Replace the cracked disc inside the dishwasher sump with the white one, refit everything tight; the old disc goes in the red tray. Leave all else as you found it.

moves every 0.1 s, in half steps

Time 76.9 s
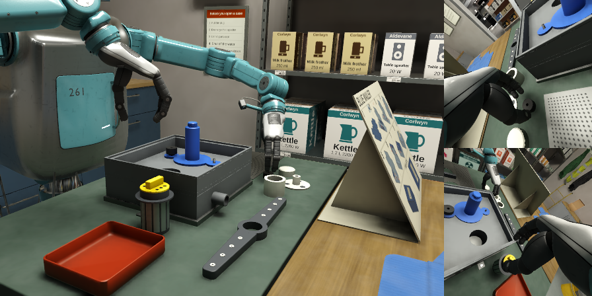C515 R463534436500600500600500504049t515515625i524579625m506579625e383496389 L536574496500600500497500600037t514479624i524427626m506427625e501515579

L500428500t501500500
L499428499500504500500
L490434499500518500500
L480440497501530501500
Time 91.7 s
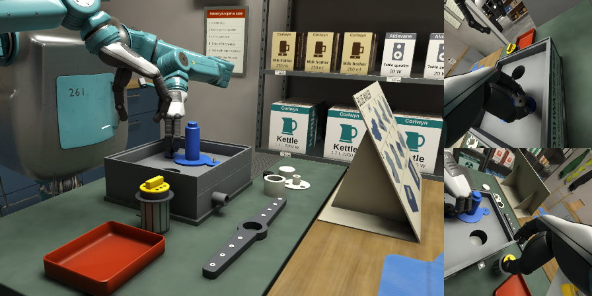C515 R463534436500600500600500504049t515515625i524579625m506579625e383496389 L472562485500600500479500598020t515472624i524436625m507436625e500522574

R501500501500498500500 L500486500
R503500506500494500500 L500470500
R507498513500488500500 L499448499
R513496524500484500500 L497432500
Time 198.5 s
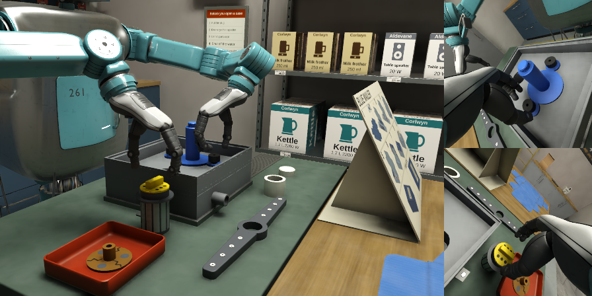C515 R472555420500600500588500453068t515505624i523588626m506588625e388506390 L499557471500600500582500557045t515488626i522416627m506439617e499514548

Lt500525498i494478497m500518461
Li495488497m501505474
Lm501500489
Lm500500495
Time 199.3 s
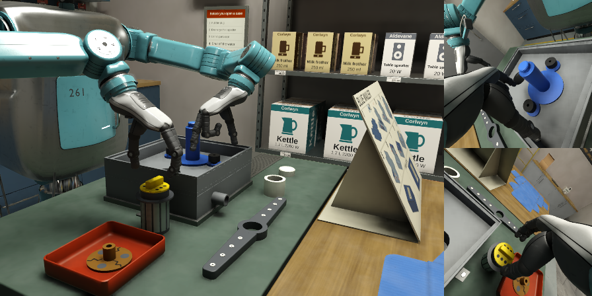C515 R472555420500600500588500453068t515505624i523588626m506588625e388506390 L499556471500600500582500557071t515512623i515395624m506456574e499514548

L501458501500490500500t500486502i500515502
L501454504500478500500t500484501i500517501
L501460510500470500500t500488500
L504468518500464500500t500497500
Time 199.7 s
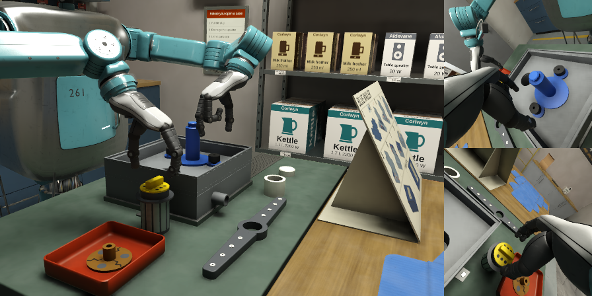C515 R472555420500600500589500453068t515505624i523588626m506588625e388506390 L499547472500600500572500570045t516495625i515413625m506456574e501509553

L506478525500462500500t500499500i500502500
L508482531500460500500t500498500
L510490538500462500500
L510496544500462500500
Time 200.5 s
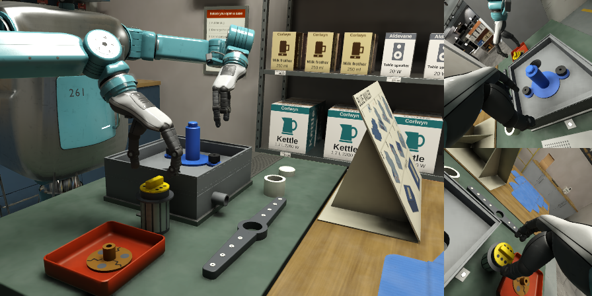C515 R472555420500600500589500453068t515505624i523588626m506588625e388506390 L504545490501600500523500597043t516493625i515414625m506456574e502507581

L515518561500462503500
L515522564500462500500
L515526567501462499500
L517528565500462500500
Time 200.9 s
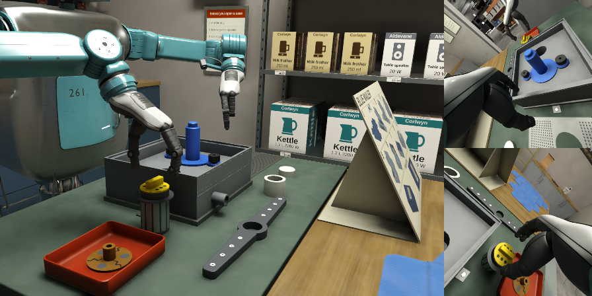C515 R472555420500600500589500453068t515505624i523588626m506588625e388506390 L507550504500600500496500600043t516493625i515414625m506456574e498508597

L515532564500462500500
L515532564500462500500
L514534562500462500500
L515536561500460500500
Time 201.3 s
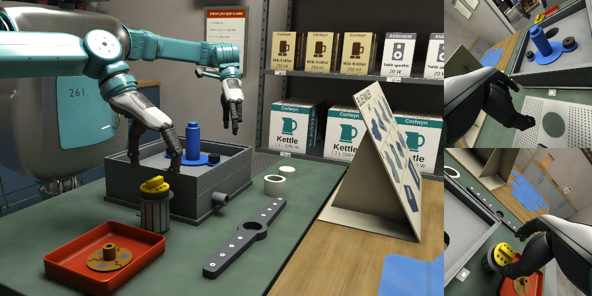C515 R472555420500600500589500453068t515505624i523588626m506588625e388506390 L510557517500600499468501595043t516493625i515414625m506456574e491509610

L515538558501460501500
L514538554501462501500
L512536550500462500500
L511536545501462499500
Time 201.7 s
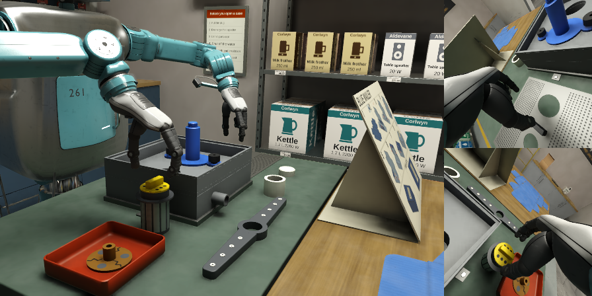C515 R472555420500600500588500453068t515505624i523588626m506588625e388506390 L513564526500600500446500584043t516493625i515414625m506456574e484509618

L508536540501462499500
L508536534500462500500
L506536528500460500500
L504534521500462500500e501506496
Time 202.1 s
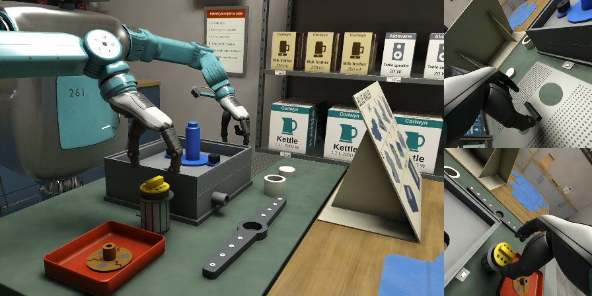C515 R472555420500600500588500453068t515505624i523588626m506588625e388506390 L514572535500600500423500563042t516493625i515414625m506456574e481511621

L504526513500466500500
L503518506500474500500
L500512503500486500500
hold
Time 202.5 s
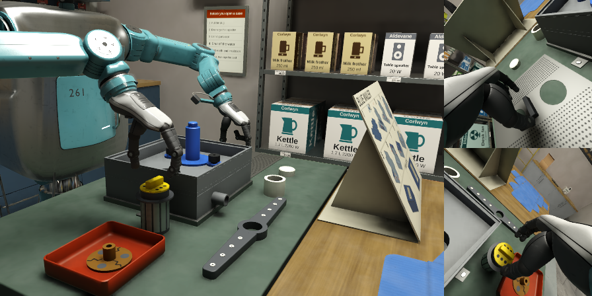C515 R472555420500600500588500453068t515505624i523588626m506588625e388506390 L515576536500600500414500551042t516493625i515414625m506456574e482512620

L500500500
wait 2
L499508501
L496516501
L497524500
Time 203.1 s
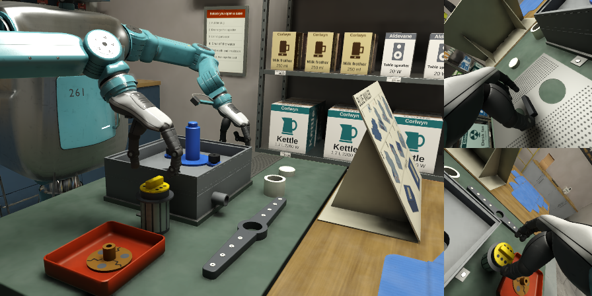C515 R472555420500600500589500453068t515505624i523588626m506588625e388506390 L515577536500600500414500551042t516493625i515414625m506456574e482513620

L500528500
L500526500
L500518500
hold
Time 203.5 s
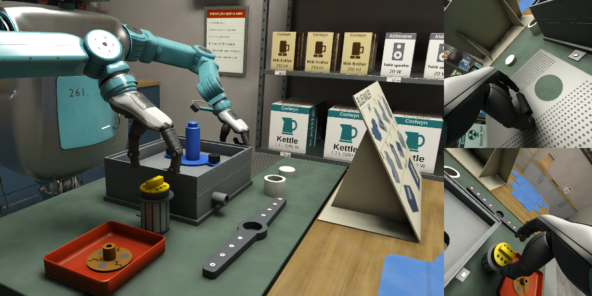C515 R472555420500600500588500453068t515505624i523588626m506588625e388506390 L515582536500600500414500551042t516493625i515414625m506456574e483515619

hold
hold
L499502501t500496500i500506500
L499502501500498500500
L499502501i500505500
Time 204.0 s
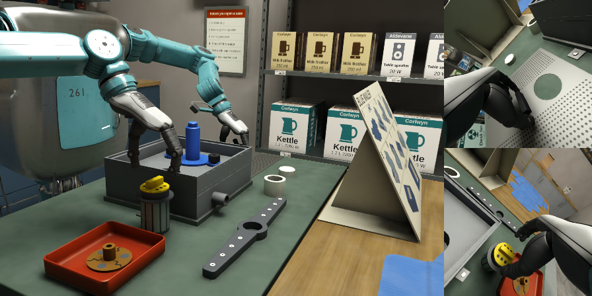C515 R472555420500600500588500453068t515505624i523588626m506588625e388506390 L514583536500600500414500551038t516490625i515419625m506456574e482515619

Lt500497500i500505500
Lt500497500i500505500
Lt500497500i500505500
Lt500496500i500505500
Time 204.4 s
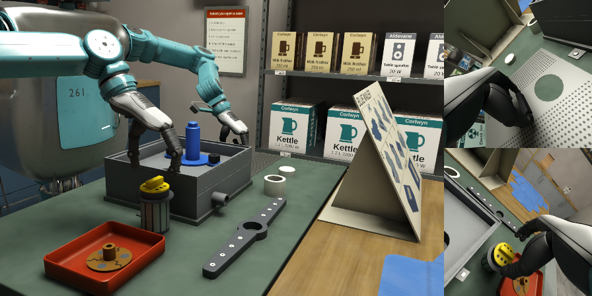C515 R472555420500600500588500453068t515505624i523588626m506588625e388506390 L514583536500600500414500550032t515487625i515424625m506457574e482515619

Lt500499500i500501500
Lt500493499i500506499m500500499
L500498500t501486498i501513497m500500497
L500486500t501483498i502517497
L500468500m500500497
L500448500t501482497i502518496m500500497
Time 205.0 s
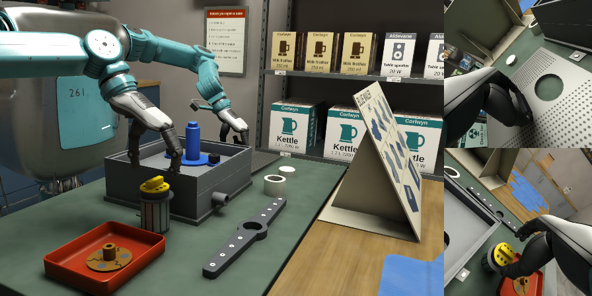C515 R472555420500600500588500453068t515505624i523588626m506588625e388506390 L514580536500600500414500550029t516486624i516426625m506457571e482514620

L499432499i501517496m500500497
L499416496m501500497
L494406491
L490400479m500500497
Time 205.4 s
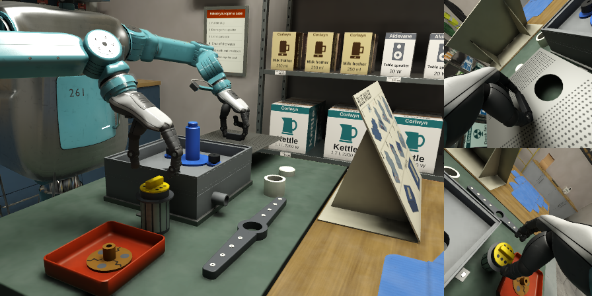C515 R472555420500600500588500453068t515505624i523588626m506588625e388506390 L514563535500600500414500550029t516485624i515426625m507456567e482509621

L483398466e528474469
L476404450500498500500m500500497
L469412438
L462424425
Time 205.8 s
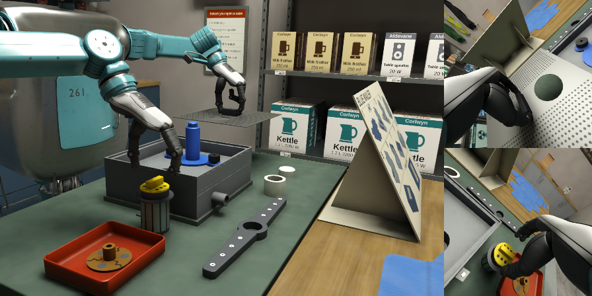C515 R472555420500600500588500453068t515505624i523588626m506588625e388506390 L509544526500600499413500549029t516485624i515426625m507456564e490505612

L459436416t500482497m500499499
L455450409
L454460405501498501500
L451470402e532474370
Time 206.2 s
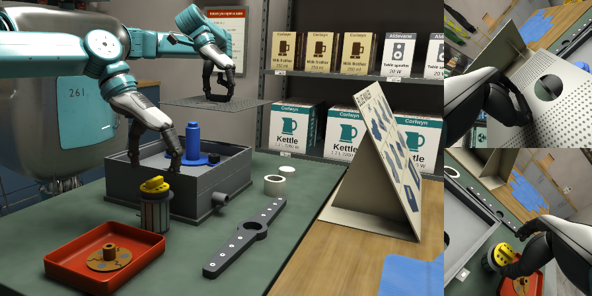C515 R472555420500600500588500453068t515505624i523588626m506588625e388506390 L500532508500600500413500549029t515485624i515426625m507455563e501501588

L450478401e518470373
L448488399499500499500e505460380
L448496397e493450385
L450506398e485454391
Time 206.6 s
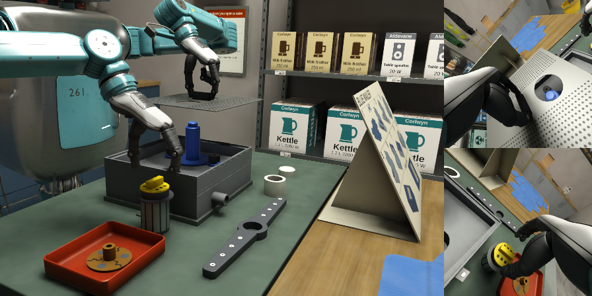C515 R472555420500600500588500453068t515505624i523588626m506588625e388506390 L489529487500600500413500548029t515485624i515426625m507455563e502493563

L452516404500498500500e478476392
L459534419
L469548438
L483550466
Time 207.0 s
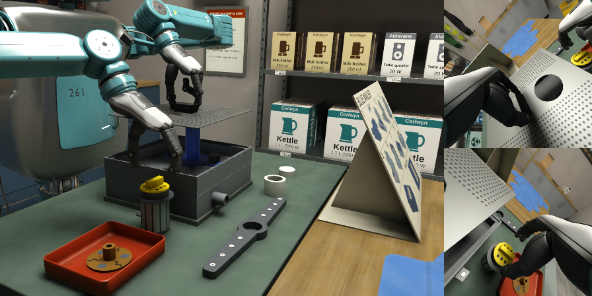C515 R472555420500600500588500453068t515505624i523588626m506588625e388506390 L481536470500600501412500548029t515485624i515426625m507455563e498492543

L494540489497500500500
L499522499
hold
hold
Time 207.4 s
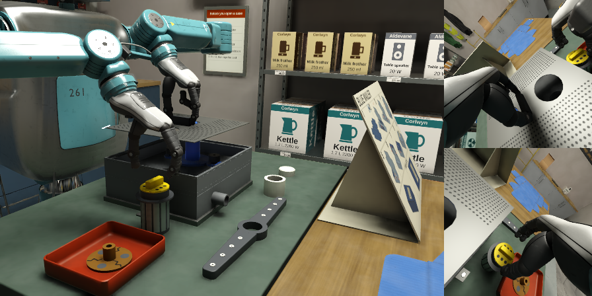C515 R472555420500600500589500453068t515505624i523588626m506588625e388506390 L480541468500600500412500547029t515485624i515426625m507455563e498496542

hold
hold
R500512500 L504502501500498500500
R500526500 L507504501
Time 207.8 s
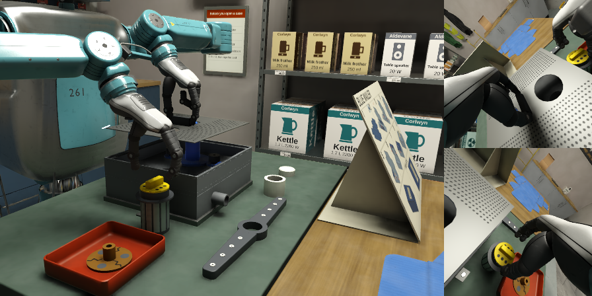C515 R472556420500600500588500453068t515505624i523588626m506588625e388506390 L481542468500600500412500547029t515485624i515426625m507455563e498496542

R500538500 L504508501
R500542500 L501514501
R500536500 L500522500
R500524500 L500528500
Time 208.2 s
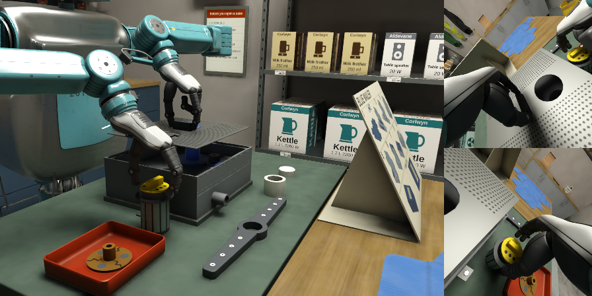C515 R472564420500600500589500453068t515505624i523588626m506588625e388510390 L481545468500600500412500547029t515485624i515426625m507455563e498497542

R500512500 L500532500
L500536500
L500538500e499514499
R500500500 L500538500
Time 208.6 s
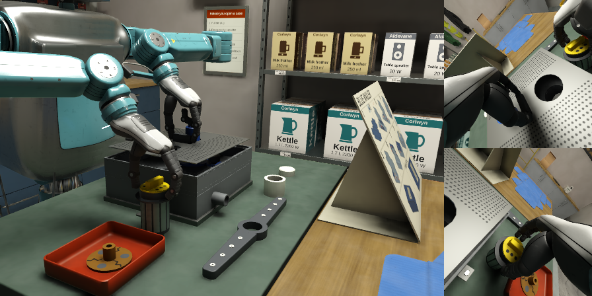C515 R472565420500600500588500453068t515505624i523588626m506588625e388511390 L481553468500600500412500547029t515485624i515426625m507455563e498501542

L500530500
L500526500
L500520500
L500516500
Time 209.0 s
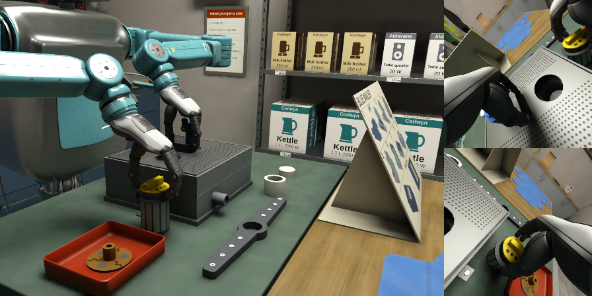C515 R472565420500600500588500453068t515505624i523588626m506588625e388511390 L481558468500600500412500547029t515485624i515426625m507455563e498504542

R500500500
hold
hold
Rt500506500i500496500m500495500 Lt500491499i501509499
R501502501 Lt500499500i500501500
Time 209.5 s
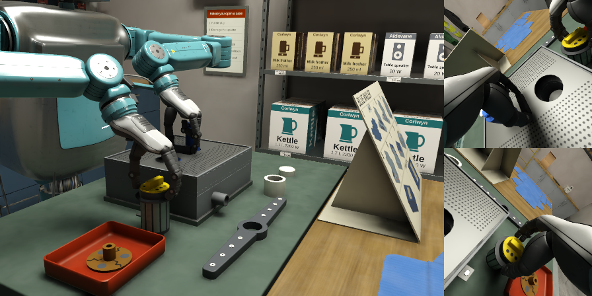C515 R472565420500600500588500453063t515508624i523586626m506586625e388511390 L481558468500600500412500547030t515486624i515426625m507455563e498505542

Rt500505500i500496500m500495500 Lt500501500i500499500
Rt500505500i500496500m500495500 L500500500t500501500i500499500
Ri500496500m500495500 Lt500502500i500498500
Rt500504500i500495500m500495500 L500498500t500502500i500498500
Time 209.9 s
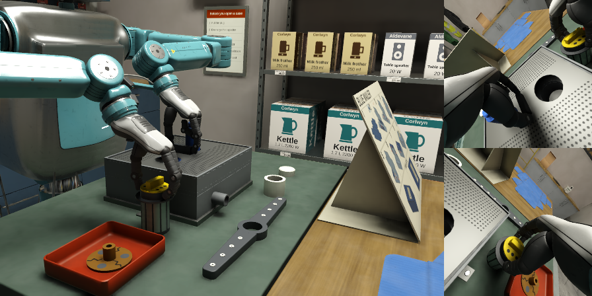C515 R472565420500600500588500453052t515513624i523581626m506580625e389511391 L481558468500600500412500547034t515488624i515423625m507455563e498505542

Rt500504500i500495500m500495500 L500486500t500507500i500490500m500501504
Rt500499500i500499500m500501500 L500468500t500501500i500496500m500500506
Rt500507499i500498499m500497499 L500448500t500505500i500493500m500500506
R500498500t501516498i500494499m500493498 L503432500t500502500m500500506
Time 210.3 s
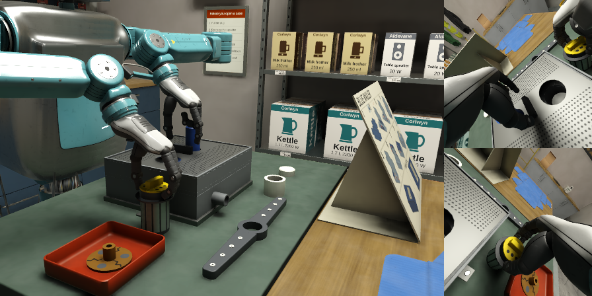C515 R472565420500600500588500453050t515514624i524579625m506578625e389511391 L481551468500600500412500547042t515493624i515415626m507456570e498502542

R500486500t501522497i499490499m500490498 L518420502500504500500m500501505e504450513
R500468500 L538418502500510500500
R500446500t501521496i499488498m500488497 L569438502500512500500
R500430500 L593466503501514501500
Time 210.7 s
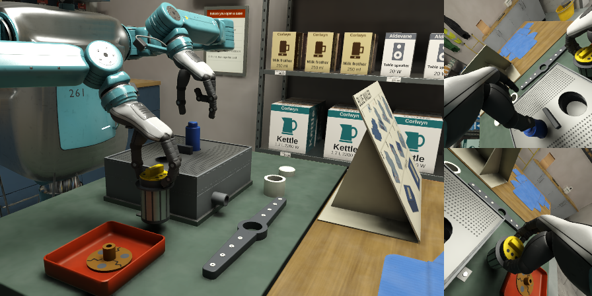C515 R472557420500600500588500453047t515516624i524579625m507578625e389509390 L491536468500600500415500552043t515494624i515414626m507457574e500493548

R500422500 L609496505501512501500
R501420501i499489499m499489498 L612518505500510500500
R501412510 L607536503499510499500e508522537
R501406524 L603546505499510499500e506524528
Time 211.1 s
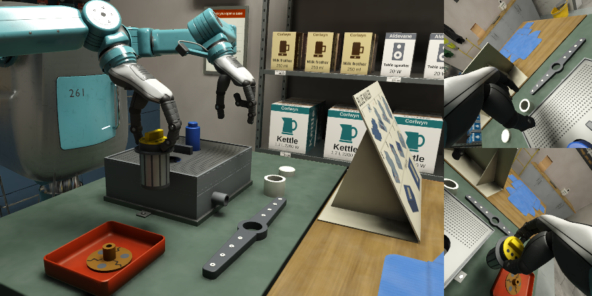C515 R472540421500600500588500453047t515515624i524578625m506577625e390502390 L514540469499600500419499559043t515494624i515413626m507457574e502497556

R501414552 L598556505499510499500e504530518
R502432579 L592566505499510499500
R505464602 L582578503499512499500
R505494610e582480540 L571584503500512500500
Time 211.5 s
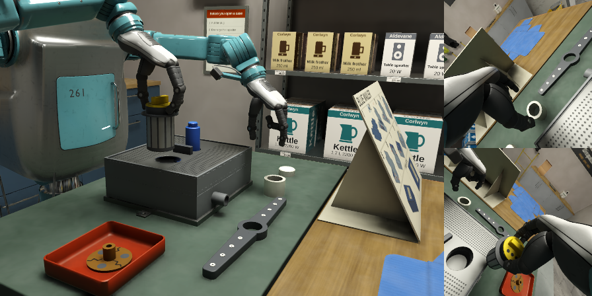C515 R472529439500600500589500453047t515515624i524578626m506577625e401494394 L532554470500600500424500565043t515494624i515413626m507457574e502504559

R504526606e578490544 L544586502500508500500
R502542591e569506544 L520582500499506499500
R503544559 L504564499
R501538530 L501546499
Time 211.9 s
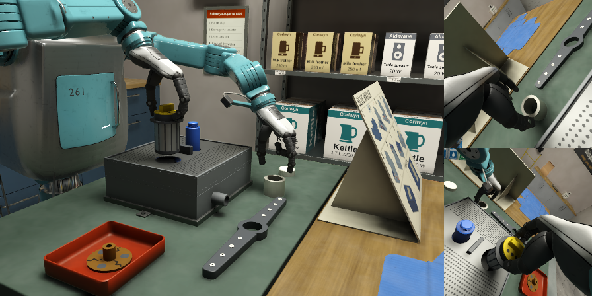C515 R473536455500600500588500453047t515515624i524578626m506577625e414495402 L537569470500600500427500568043t515494624i515413626m507457574e501512558

R500522508 L499522499
L499508499
hold
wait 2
Li501499500m500500501
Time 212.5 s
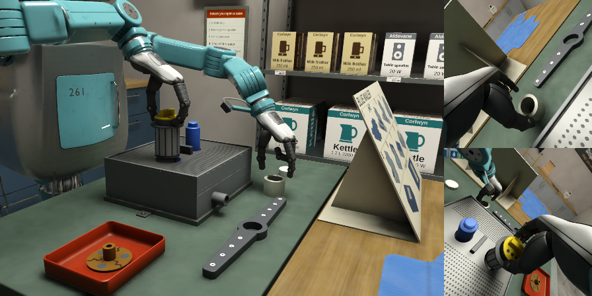C515 R473538455500600500588500453047t515515624i524578626m506577625e415496402 L537571470500600500427500568043t515494624i515413626m507457574e501513558

Lt500504500i503494500m499499512
Lt500511500i505487500m498486534
Lt500515499i506487500m499456547
Lt501514499i506488499m501442536
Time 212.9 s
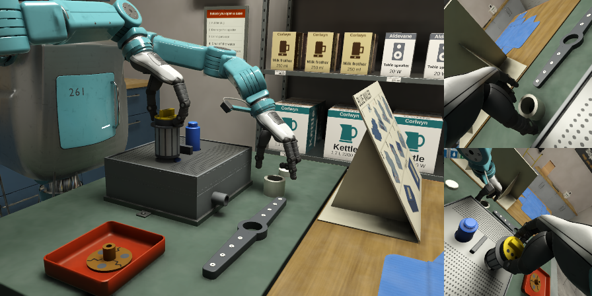C515 R473538455500600500588500453047t515515624i524578626m506577625e415496402 L537571470500600500427500568077t515507624i521399626m505430619e501513558

R500500500 Lm502453515
Li502497499m501476501
hold
hold
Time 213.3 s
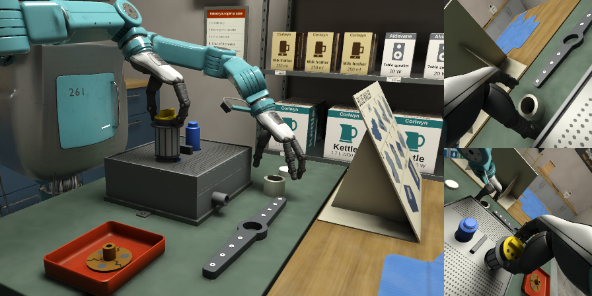C515 R473538455500600500588500453047t515515624i524578626m506577625e415496402 L537571470500600500427500568096t516512623i523396625m506394625e501513558

hold
R500502500 L499504501t500491501i500502500m500503500
R500504497 L499508501t500486501i500508500m500509500
R499510499 L499514501t499483501i500510500m500512500
R500514500 L500518500t499492500i501508499m500512500
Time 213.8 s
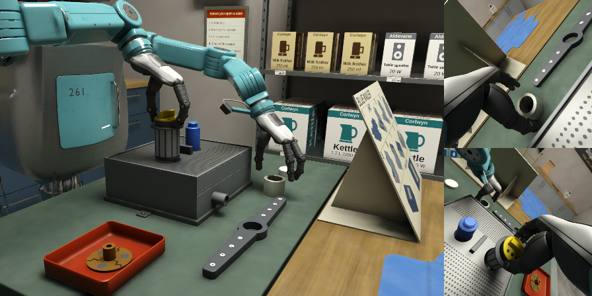C515 R473539455500600500588500453047t515515624i524578626m506577625e415497402 L536573470500600500427500568080t515499624i523405626m506403625e501514558

R500522500 L500522500i501505499m500506500
R500528500 L500522500t500492500i500501500
R500536500 L500520500t500498500i500502500m500502500
R500538500 L500516500t500496500i500503500
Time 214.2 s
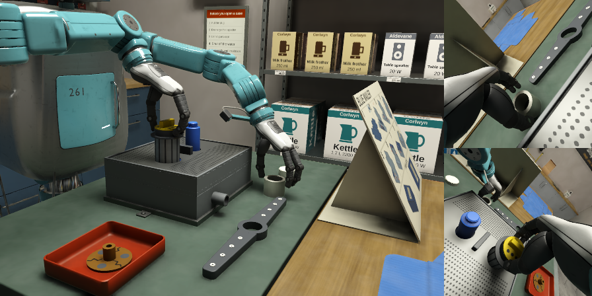C515 R473545455500600500589500453047t515515624i524578626m506577625e415500402 L536577470500600500427500568067t515492624i524409625m506409625e500516557

R500540500 L500510500t501490500i500508500m500506500
R500538500 L499506499t500502500i500502500m500503500
R497544500 L499504499
R499554499 L501504499t500506500
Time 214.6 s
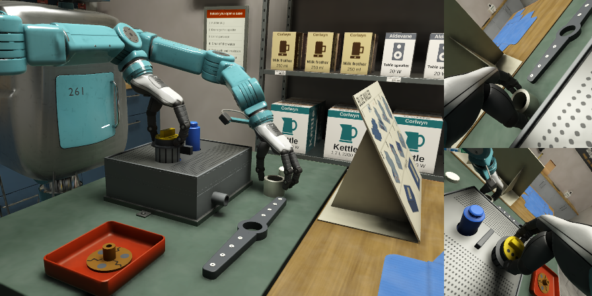C515 R473550455501600500589499453047t515515624i524578625m506577625e415503402 L536578470500600500427500568062t515491624i524414625m506413625e500517557

R497556497
R499552499
R497544500
R499538499
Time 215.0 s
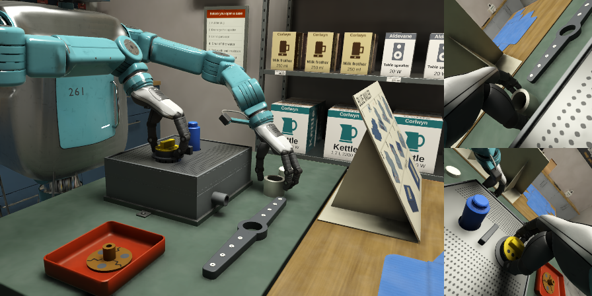C515 R473557455501600500588499453047t515515624i524577625m506576625e414507402 L536579470500600500427500568065t515493624i524413625m506413625e500517557

R499532499
hold
hold
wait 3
L503502497
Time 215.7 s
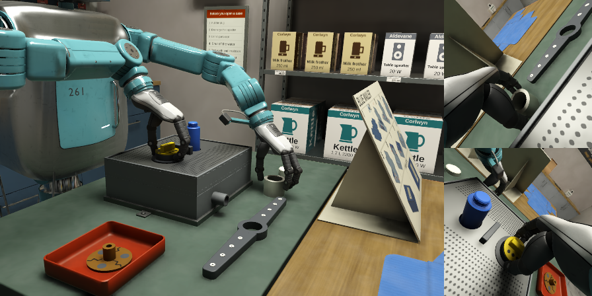C515 R473558455501600501589499454047t514515624i524577625m506576625e414507402 L536579470500600500427500568065t515493624i524413625m506413625e500517557

hold
hold
L503502500
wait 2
R497524500 L501502499
R497526500
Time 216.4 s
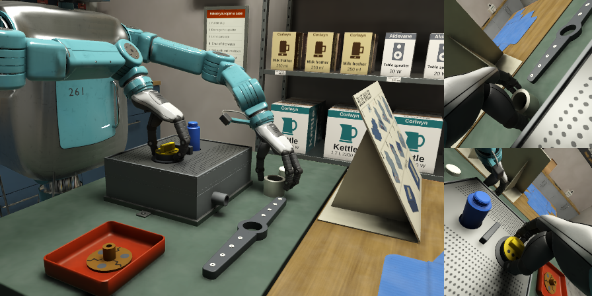C515 R473558455501600501589499453047t514515624i524577625m506576625e414507402 L536579470500600500427500568065t515493624i524413625m506413625e500517557

R499530499
R499530499
hold
R496532499
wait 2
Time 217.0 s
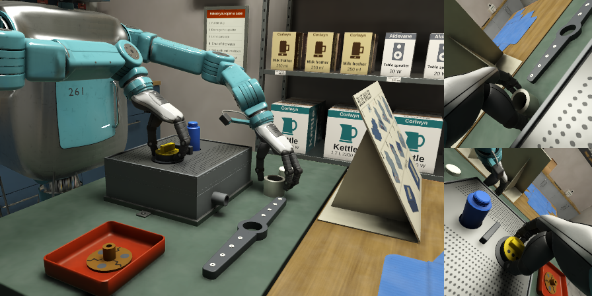C515 R473558455501600501588499453047t514514624i524577625m506576625e414508402 L536579470500600500427500568065t515493624i524413625m506413625e500517557

R497516500t501511499i500495499m500495499 L503504497t500494500i500505500m501505500
R497504500t500499500i500499500m500499500
R497500500i500501500m500501500 Lt500494500i500505500m500505500
Rt500499500i500502500m500501500 Lt500495500i500505500m500505500
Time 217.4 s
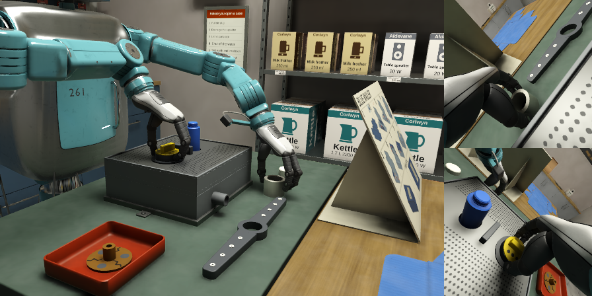C515 R473558455500600501588500453050t514513624i524578625m506577625e415507402 L537579470500600500427500568054t515487624i524418625m507418625e500518556

Rt500499500i500502500m500502500 Li500505500m500505500
R500500500t500497500i500502500m500502500 Lt500496500i500505500m500505500
R500488500t500492500i499508500m500509500 Lt500501500i500505500m500505500
R500472500i500508500m500511500 Li500501500m500501500
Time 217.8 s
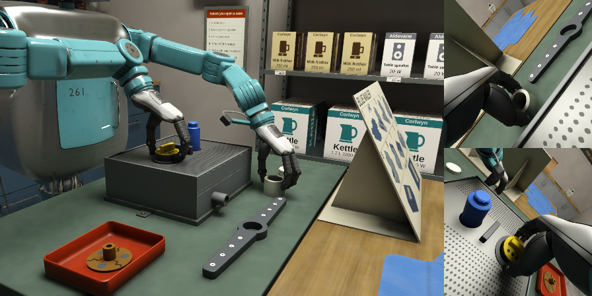C515 R473557455500600500588500453058t514509624i524583625m506582625e415507402 L537579470500600500427500568047t515486624i524423625m507423625e500518557

R500454500t501496500m500507500 Lt500494500i500501500m500501500
R504442496t501500500i500501500m500501500 L500500500t501488499i499502500m500503499
R524442479t501498500i500502500m501501500 L500486500t501485498i499505499m500505498
R548454461 L500470500i499506499m500506498
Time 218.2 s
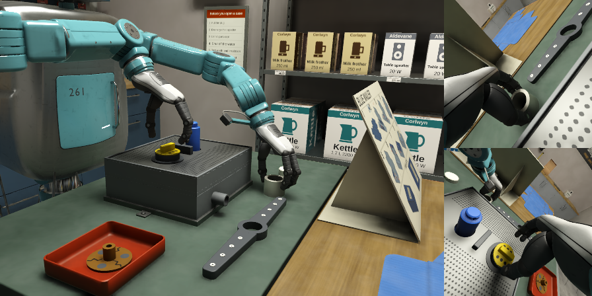C515 R475547453500600500589500454068t515505624i524588625m506589625e414501402 L536578470500600500427500568045t516483624i524423625m507423625e500517557

R567476445m500501500 L500448500t500487498i500508499m500508498
R578496437 L499432501e510460507
R582510433 L493418501
R581520434 L480412503i499507499
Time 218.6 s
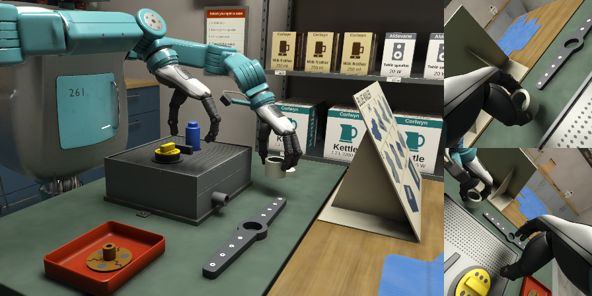C515 R490544441499600501588501453071t515504624i524590625m506590625e414500402 L536565470500600499427501568045t515483624i524424625m507423625e502510558

R580530435499500499500 L458410505
R578538437 L438410511
R575548440 L422418512e504454518
R570558442 L412428514e501456513
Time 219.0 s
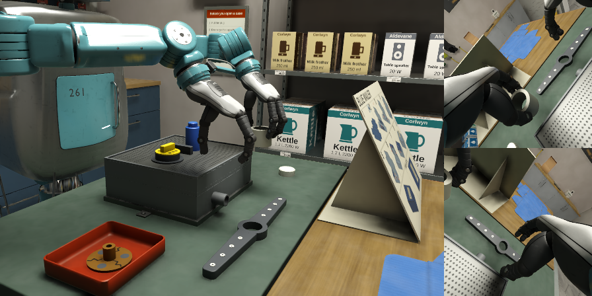C515 R506551428499600500588501453071t515504624i524590625m506590625e419503405 L524546472501600499427501568045t515483624i524424625m507423625e503501563

R562570449 L404440514e500462508
R554580458 L398446514e499466504
R538590470 L394456515
R523588483 L392464516
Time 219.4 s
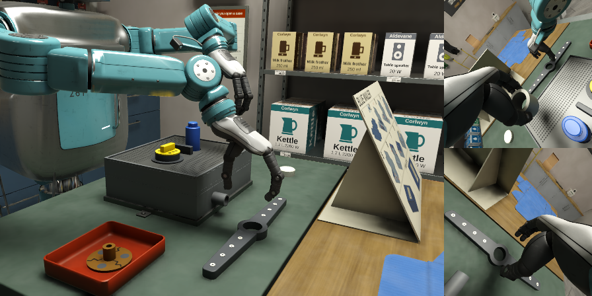C515 R517567419499600500588501453071t515504624i524590625m506590625e425511412 L504535475501600499427501568045t515483624i524424625m507423625e503494564

R509570494 L397488515
R503546500 L408510512
R500522500 L443526508
R500508500 L477532503
